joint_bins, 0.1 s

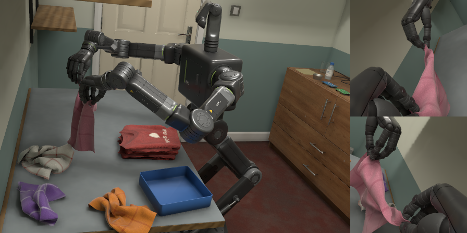R joints 85 39 -65 93 85 -52 0, 579 -66 256, 22 28 -94, 59 73 35, 0, tips 17 47 123, 23 59 124, 4 48 126, -13 49 122, -27 50 110. L joints 74 38 -44 82 97 -70 -30, 577 135 254, 15 -31 -94, -40 85 -35, 0, tips 16 -35 124, 22 -49 125, 5 -47 125, -13 -47 122, -28 -49 109. Torso joints 272. Base. Camera 903 1395 784, -44 -81 -40, -90 42 13

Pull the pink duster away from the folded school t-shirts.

128 130 132 126 133 129 122 0 128 128 128 128 128 128 128 128 128 128 128 128 128 128 128 131 125 128 128 126 130 134 0 128 128 128 128 128 128 128 128 128 128 128 128 128 128 128 128 128 128 128
